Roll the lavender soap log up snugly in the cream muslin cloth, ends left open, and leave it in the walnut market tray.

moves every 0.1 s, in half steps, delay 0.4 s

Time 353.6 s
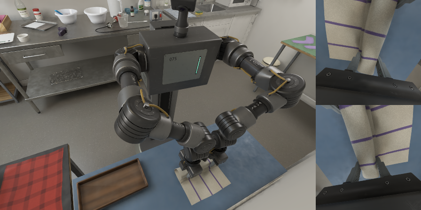C547 R536685320498600504540505408044e486582315 L567685333499600504460496592044e616588355

R472502566550500519500 L471502565549500522500
R473504564548500520500 L473504564547500521500
R478504554541500517500 L478504554541500517500
R483504539528498513500 L483504541530500512500
R491506521516498507500 L491506521516500507500
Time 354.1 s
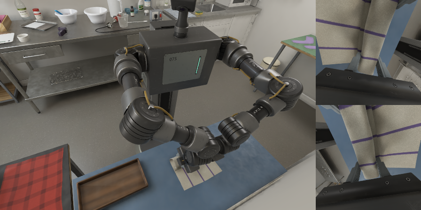C547 R530683335483590539536543417044e491587316 L560683348483590540464457583044e616594355

R497508508506500504514 L497506508505500502514
R499508503501500502508 L499508503502500499508
hold
hold
L500500500
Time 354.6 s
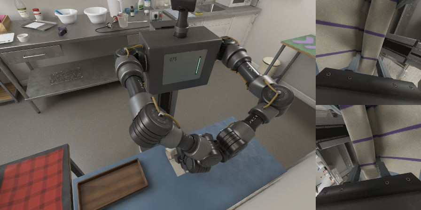C547 R526683344474574561530567432044e496592317 L556683357473574561470433568044e613600355

hold
R500498500497500499500 L502498499497500499500
R500496496486500492500 L501498497485500495500
R502494493473500487500 L502494493472500489500
R503490492465500486500 L503488490465500486500
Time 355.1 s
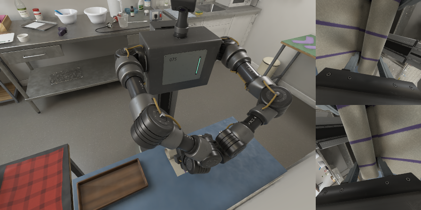C547 R526684344473574561529567432052e496593317 L556684357474574562470433568052e613601355

R506486489462500485500 L504486488462500485500
R508482482461500483500 L509484484461500483500
R510482477464500484520e471460498 L510482477462500485520e502452499
R511484474464500484500e481462501 L511484474464500484500e493456498
R508486477462500485500e485468501 L510484477462500485500
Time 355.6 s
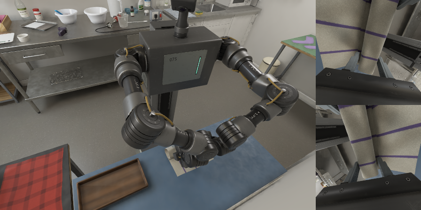C547 R526683343480587545535550420052e487587315 L557683356480587546465450580052e618596356

R502486495462500485500e487474501 L502486495462500485500
R496486512466500483500e495478504 L495488510465500486500
R495492515479500489500 L494494513477500490500
hold
L500500500
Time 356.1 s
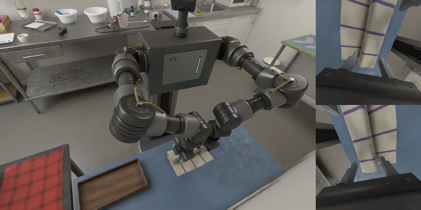C547 R529679337494599513539515409072e482578315 L559679350494599513460485591072e617586356

hold
hold
R500522500 L502522499
R501540497 L502542499
R502542495 L504542499
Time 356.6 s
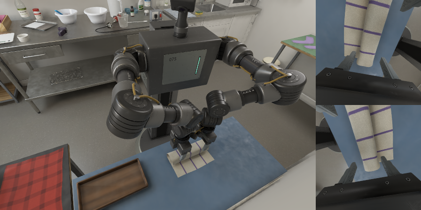C547 R528677339500600500540500408072e482577315 L558677352500600500460500592072e613584355

R500528496498500501460 L501528497500500500460
R500514500498500501460 L500514500500500500460
R499502503500500500460 L499504503500500500460
R499500503500500500460 L499498503500500500460
R500500500500500500490 L500498500500500500490
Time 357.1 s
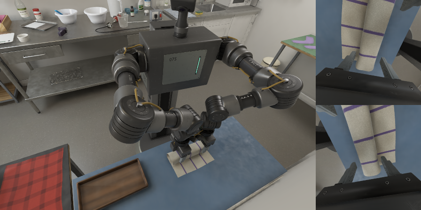C547 R529684338500600501540501408072e483583314 L559684352500600500460500592072e613590355

R500500500500500500490 L500500500500500500490
R500500500502500499490 L500500500503500501490
R499498503510500503500 L499498503510500505490
R498498505518500508500 L498496505518500508500
R497496510531500514500 L497496510531500514500
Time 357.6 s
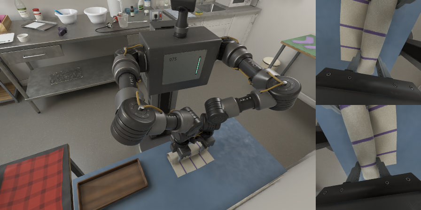C547 R528685339500600500540500408044e483583314 L559685352500600500460500592044e613590355

R494496513541500518500 L494494513541500518500
R493496516547500521500 L493494516547500521500
R493496516547500521500 L493496516547500521500e504520499
R493498516547500521500 L493498516547500521500
R493500516546500519500 L495498515546500519500
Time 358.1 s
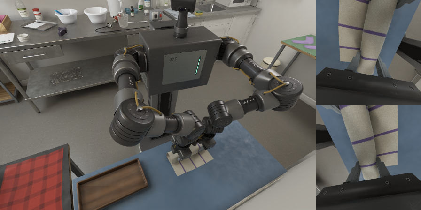C547 R528685340493598517539518410044e483585314 L558685353493598517461482590044e618593356

R496500512538500515500 L496500512538500515500
R497502508526500511500 L497500508526500511500
R498504505513500506500 L498504505513500506500
R499506503505500502514 L499506503504500500514
R500506500500498500508 L500506500502500499508
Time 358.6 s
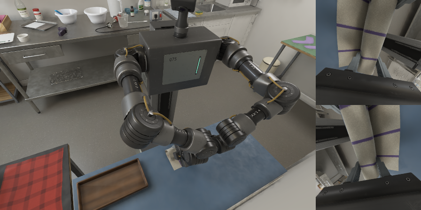C547 R526684344477580555532559426044e492592316 L557684357476580554468441574044e616599355

hold
hold
hold
hold
R498500501497500499500 L500500500497500497500
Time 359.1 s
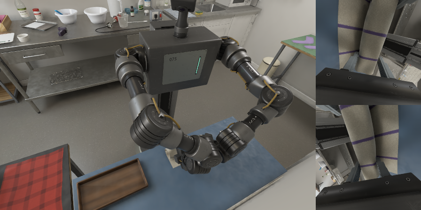C547 R526684344473574562530567432052e496593317 L556684358473574562470433568058e613601355

R499498498485500495500e478482493 L501498497484502493500
R502494493472500489500 L502492495472502489500
R505488490464502484500 L503488490465500486500
R506486489463502482500 L504486488462498485500
R508484482464500484500 L508484482462500485500
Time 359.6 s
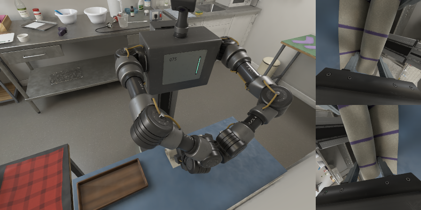C547 R526684344474575560530566431052e494592316 L556684357474575560469434569052e614600355

R510484477462500485520 L510482477462500485520
R511482474462500485500 L511484474461500483500
R509484479462500485500e485466501 L511484479461500483500
R502486495464500484500e491468504 L502486495464500484500
R495488510466500483500 L494488511466500485500
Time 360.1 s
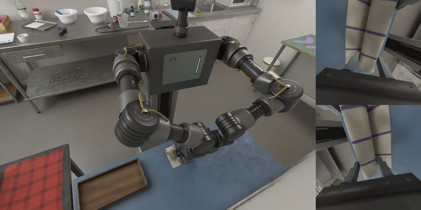C547 R527681341486593533537536415052e484584314 L558681354486593533463464586052e619592356

R496492512479500489500 L494492511477500492500
L498496505
R500500500498500501500
hold
hold
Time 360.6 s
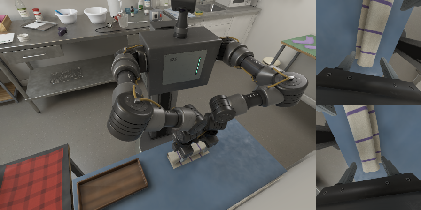C547 R528678339500600502540502408072e482577315 L559678352499600502460498592072e614585355

R500522500 L498522501e495510498
R499540498 L499542498
R501542497 L501542497
R501528497500500500460 L502528499500500500460
R500514500500500500460 L502514499499500498460
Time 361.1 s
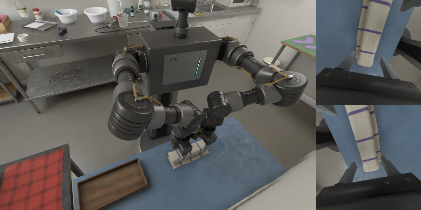C547 R528678339500600500540500408072e482578315 L559678352500600500460500592072e614585355

R499502503500500500460 L499504503499500498460
R498500501500500500460 L499500503500500500460
R500500500500500500490 L500500500500500500490
R500502500500500500490 L500500500500500500490
R500500500501500502490 L500500500503500501490
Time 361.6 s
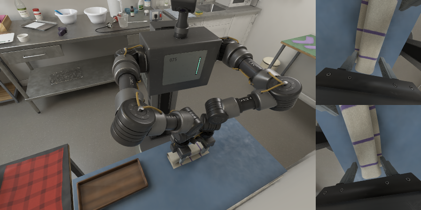C547 R529686339500600500540500408052e483584314 L559686352500600500460500592050e613590355

R499498503510500503490 L499498503508500505500
R498498505520500507500 L498498507518500508500
R495496510531500514500 L495496510531500514500
R494494513539500519500 L494494513543500518500
R494494513547500521500 L495494515547500521500
